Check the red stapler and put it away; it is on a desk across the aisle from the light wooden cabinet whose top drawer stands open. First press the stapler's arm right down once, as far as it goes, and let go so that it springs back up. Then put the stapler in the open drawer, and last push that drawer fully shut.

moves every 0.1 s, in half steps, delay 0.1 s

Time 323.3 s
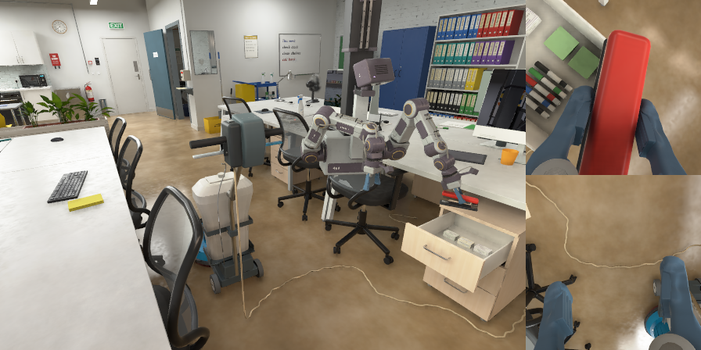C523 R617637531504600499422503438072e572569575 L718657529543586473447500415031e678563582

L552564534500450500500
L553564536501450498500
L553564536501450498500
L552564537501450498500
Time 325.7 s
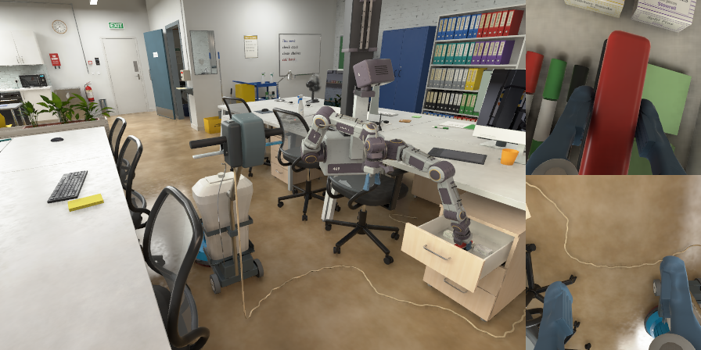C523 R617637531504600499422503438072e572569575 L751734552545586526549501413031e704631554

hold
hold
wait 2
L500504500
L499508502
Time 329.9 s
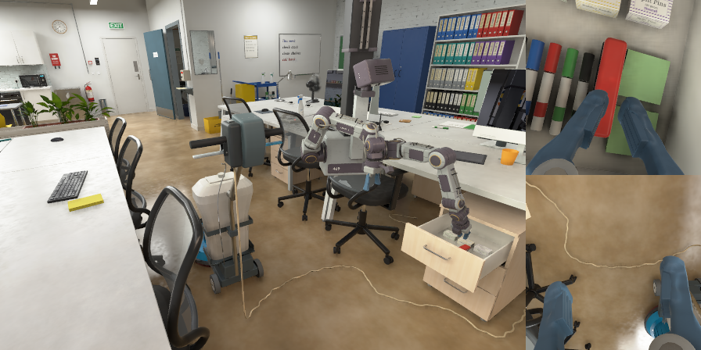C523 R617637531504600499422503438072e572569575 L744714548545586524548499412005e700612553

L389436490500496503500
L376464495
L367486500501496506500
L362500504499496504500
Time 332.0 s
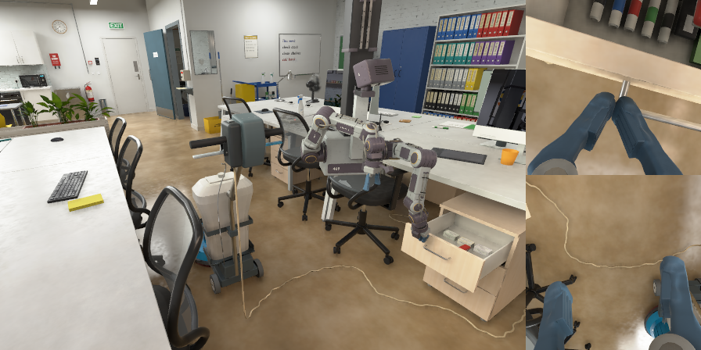C523 R617637531504600499422503438072e572569575 L696720549540589524552500415000e677612547

L543502523
L551502529501500498500
L566500538502500497500
L581500545503502495500
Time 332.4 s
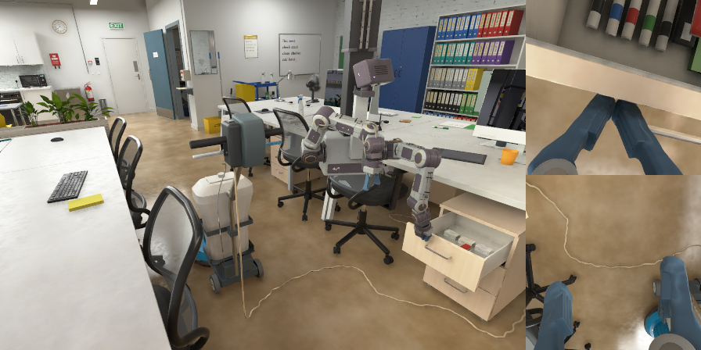C523 R617637530504600499422503438072e572569575 L702721552539589524552500415000e682612548

L592500551505502493500
L595498553506502492500
L596498554506502492500
L596498554504502491500
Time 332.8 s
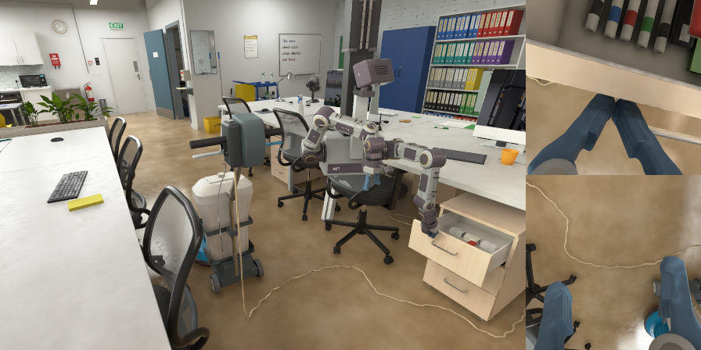C523 R617637531504600499422503438072e572569575 L714721559542587525551500414000e688613549

L598498556504502491500
L598496556504502491500
L596496554506502492500
L596496554506502492500
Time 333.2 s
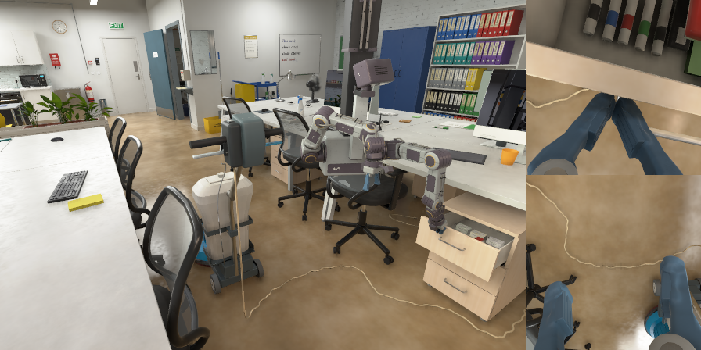C523 R617637531504600499422503438072e572569575 L729721567546585526550500413000e695615551

L598496556506502492500
L599496554504502491500
L599496554504502491500e550518523
L598496553504502491500e549520525
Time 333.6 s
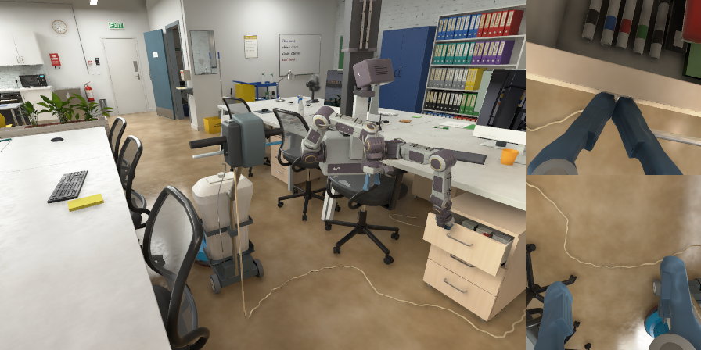C523 R617637531504600499422503438072e572569575 L744721576549583528549501413000e703617553

L595496553506502492500e547520527
L587496547506502492500
L574496541
L550496526
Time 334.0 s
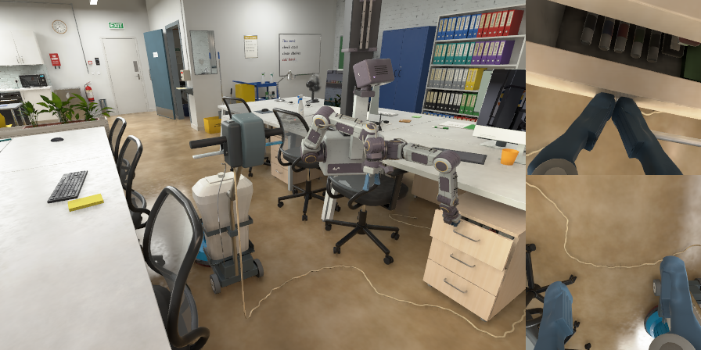C523 R617637531504600499422503438072e572569575 L758721584552580530548501412000e710620557

hold
hold
hold
hold
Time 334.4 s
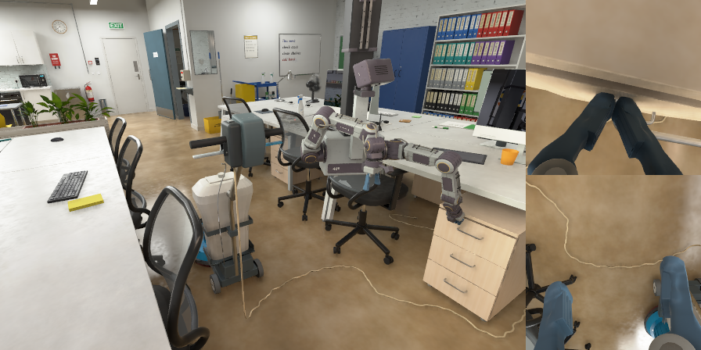C523 R617637531504600499422503438072e572569575 L764721587554579530548501412000e713622559

hold
L506500502
L509500504
L514500508
L516500509
L516500509
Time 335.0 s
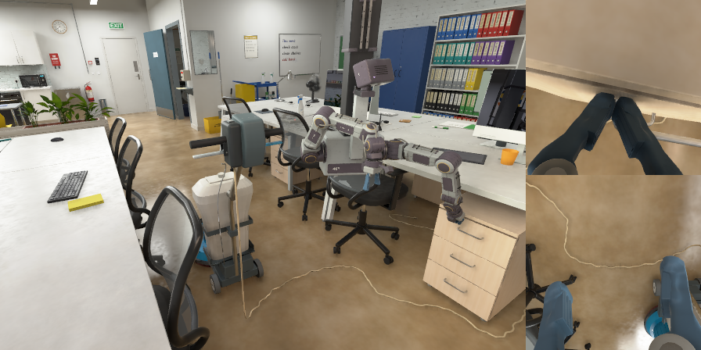C523 R617637531504600499422503438072e572569575 L765721587554579530548501412000e713622559

L522500511
L525500513
L508498503
hold
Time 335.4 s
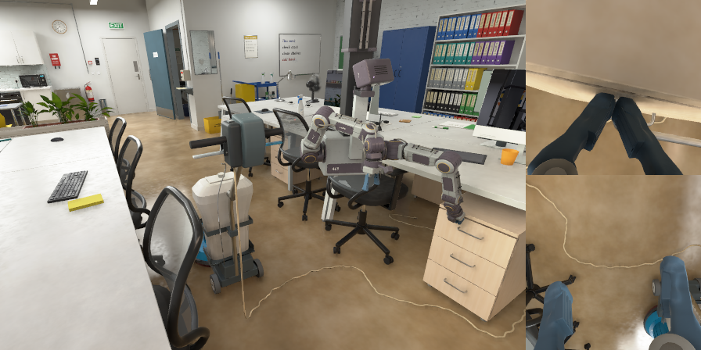C523 R616637530504600499422503438072e572569575 L765721588553579530548501412000e714622560

hold
hold
hold
hold
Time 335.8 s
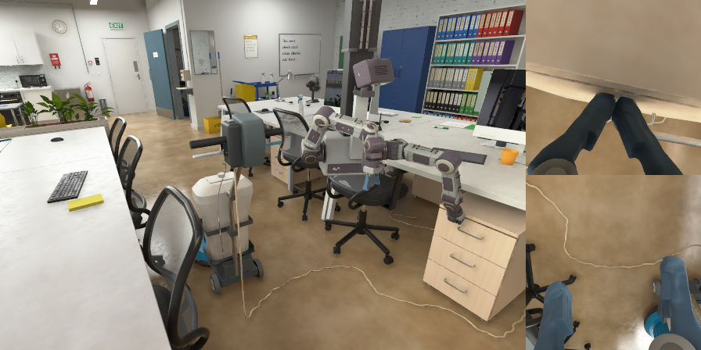C523 R617637530504600499422503438072e572569575 L765721587553579530548501412000e714622559

L489500495
L470498483501500498540
L440492467500500500540
L416484452498500503540
L404472446497498505540
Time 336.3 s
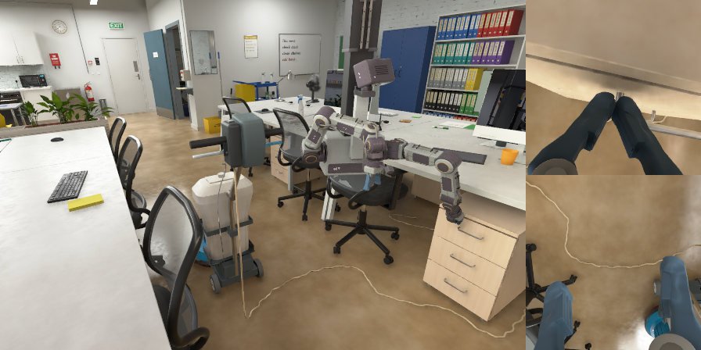C523 R618637531504600500422503438072e572569575 L761720586554578530548501412001e711621558

L404462446497498505540
L407458448497498505540
L411460449495498507540
L424466458498498506538
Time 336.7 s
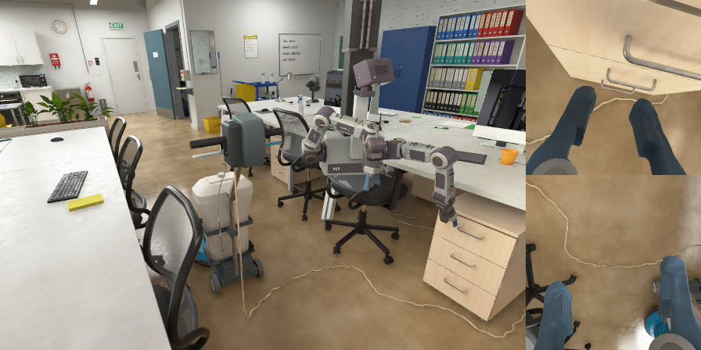C523 R617637531504600499422503438072e572569575 L746715577552580529549500413033e702613553

L443474469498498506500
L467484481
hold
hold
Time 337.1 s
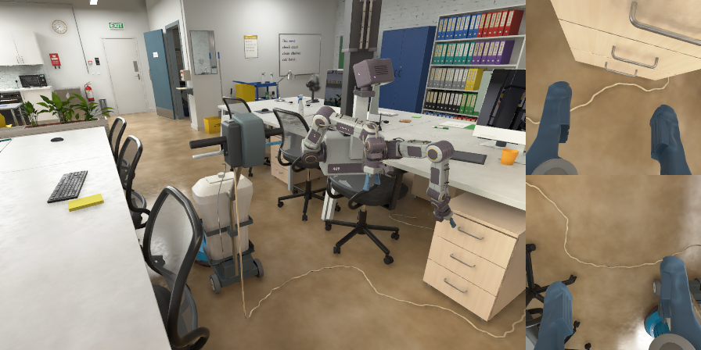C523 R617637531504600499422503438072e572569575 L736710571549582528549500413069e696606552

hold
hold
hold
hold
